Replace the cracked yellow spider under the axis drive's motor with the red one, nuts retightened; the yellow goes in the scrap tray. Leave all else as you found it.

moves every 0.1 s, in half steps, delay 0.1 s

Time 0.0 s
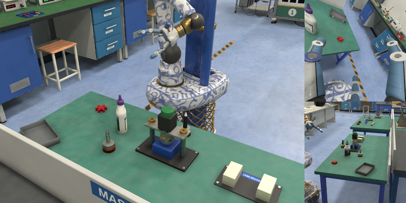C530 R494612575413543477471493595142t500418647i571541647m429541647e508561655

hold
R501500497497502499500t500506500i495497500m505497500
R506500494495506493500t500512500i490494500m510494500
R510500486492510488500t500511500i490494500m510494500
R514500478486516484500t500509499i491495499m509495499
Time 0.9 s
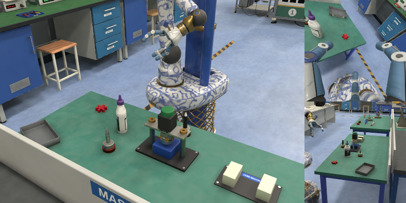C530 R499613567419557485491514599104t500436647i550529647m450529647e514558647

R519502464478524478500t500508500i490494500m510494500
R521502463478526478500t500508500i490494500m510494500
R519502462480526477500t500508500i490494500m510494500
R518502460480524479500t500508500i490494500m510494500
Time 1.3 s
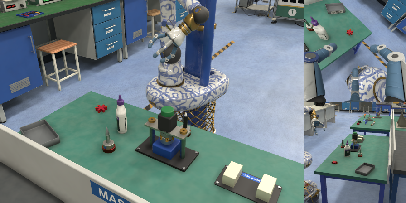C530 R503613560427567490513528595080t500446647i539522647m461522647e518556639

R517502458478524480500t500508500i489494500m511494500
R517502456478526480500t500510500i489494500m511494500
R515502457480528479500t500512500i489494500m511494500
R514504455480528479500t500512500i495497500m505497500
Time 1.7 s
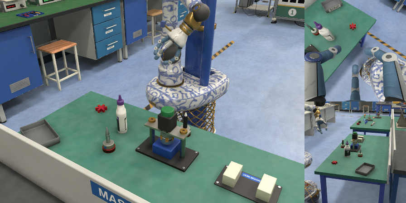C530 R507614551435576493535538585053t500458647i526515647m474515647e522556631

R513504453480526479500t500512500i496497500m504497500
R513502453479526482500t500512500
R511502452479528482500t500509497i487492495m513492495
R510502450481528481500t500502500i499500500m501500500
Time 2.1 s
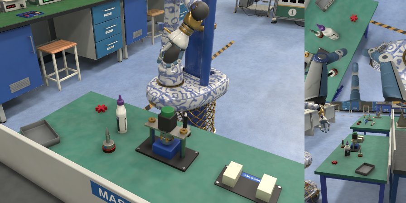C530 R510615541445583493557544570034t500473646i521512646m479512646e524556623

R508502451480528479500t500505499i495498498m505498498
R506502449481528481500t500501501i505503502m495503502
R505500447481530481500i504502501m496502501
R504502446481530481500
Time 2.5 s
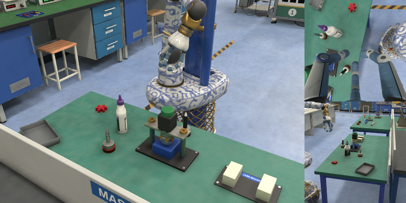C530 R512615530455589492575543550032t500475646i520512646m480512646e526557615

R501500449481528481500
R501500447481530481500
R498500446481530481500
R496502446481530481500
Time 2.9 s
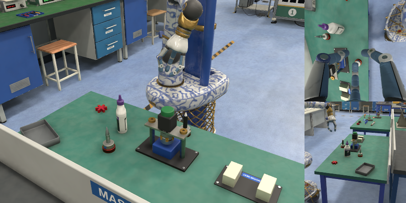C530 R512616519465593489589537527035t500475646i522513646m478513646e527559607

R494500445481530481500
R494500445483530481500
R492500446483530481500
R489500444483530481500
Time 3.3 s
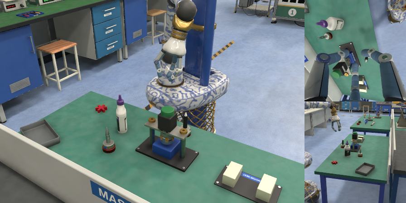C530 R511616507475595483597526502035t500475646i522513646m478513646e527561598

R487498445483530482500
R485498446483530481500e500516464
R484498446483530481500
R481498445483530481500
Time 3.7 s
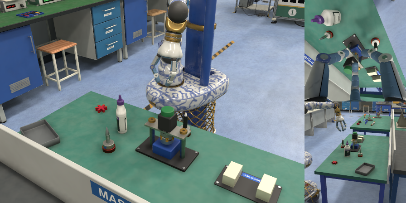C530 R508615495484596476597511478035t500475646i522513646m478513646e526565590

R479498446483530481500
R477496446483530481500
R477496451485528482500
R475496453485526482500
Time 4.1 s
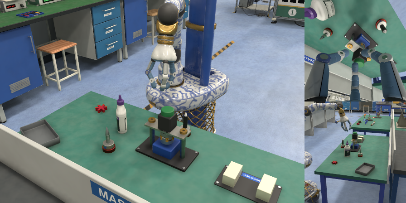C530 R504615484491595469591495458035t500475646i522513646m478513646e523570583

R479496465487522486500
R485498476490516489500
R493498486495510493500
hold
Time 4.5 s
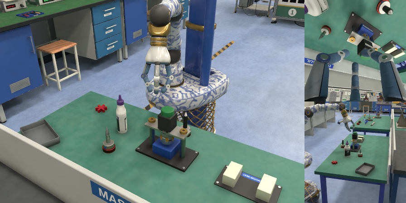C530 R501614478495593463584484448035t500475646i522513646m478513646e521572579

hold
hold
hold
hold
R497500503 B501501501
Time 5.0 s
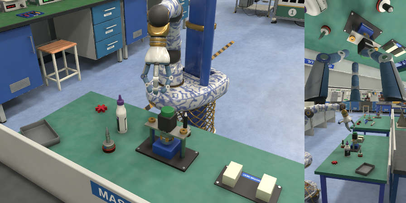C530 R501614478495593463584484447035t500475646i522513646m478513646e521572579

R496500508 B502501502
R495500510 B504502504
R496498512498502501500 B505502505
R494500513 B506503505
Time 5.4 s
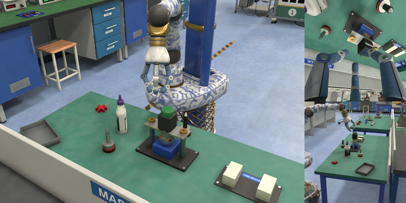C530 R501614478495593463584484448035t500475646i522513646m478513646e521570580

R491498518500504500500 B507503506
R490500520 B508504508
R489500523502504499500 B508504509
R490498525500504500500 B509505509
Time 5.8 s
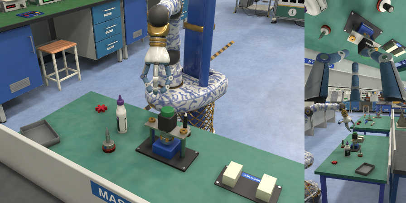C530 R501614478495593463584484448035t500475646i522513646m478513646e520568580

R486498526500504500500 B511505510
R486500528500504500500 B512506511
R483500531501504502500 B512506512
R484498533501506502500 B513506513
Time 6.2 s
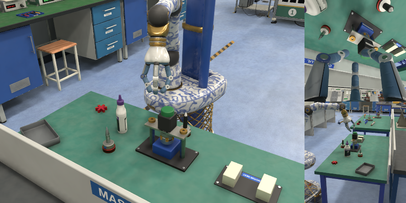C530 R501614478495593462584484448035t500475646i522513646m478513646e520565581

R485498535502506499500 B514507513
R483500536502506499500 B514507513
R483500536500506500500 B514507514
R481498538500506500500 B515507515
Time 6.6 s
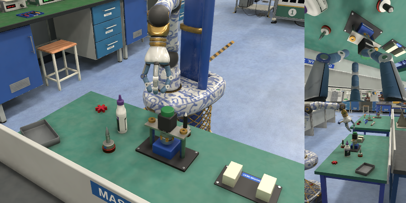C530 R501614478494593463583484447035t500475646i522513646m478513646e518561581

R481500538500506500500 B516508515
R481500538500506500500 B516508515
R482498540503506501500 B516508515
R482498540503506501500 B516508516
